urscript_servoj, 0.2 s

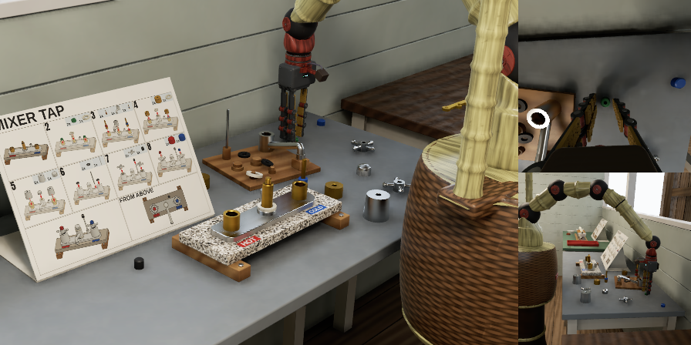R joints 8 51 24 59 0 45 -18, 752 -99 33, -1 0 -100, 17 -98 0, 34. Torso joints 290. Base. Camera -808 1242 810, 72 -57 -40, -60 -80 4
servoj([0.1373, 0.8938, 0.4233, 1.0347, -0.0008, 0.7920, -0.3104])
rq_move(189)
set_torso([0.290])
set_base([0.000, 0.000, 0.0000])

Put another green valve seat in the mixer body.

servoj([0.1380, 0.9021, 0.4267, 1.0321, -0.0005, 0.7808, -0.3115])
set_base([0.000, 0.000, 0.0003])
